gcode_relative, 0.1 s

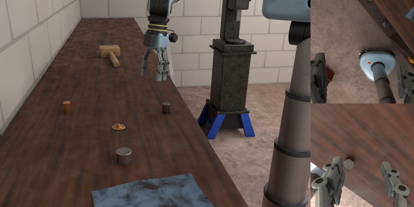R 315 -419 133, 15 -2 -99, -3 -100 2, 62. L 614 241 230, 0 0 -100, 0 -100 0, 104. Camera 1130 215 443, -74 -56 -37, -61 79 0

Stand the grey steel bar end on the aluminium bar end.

T1 G91 G1 X-7.9 Y10.6 Z-14.1 A0.0 B-2.4 C0.6 S62.4
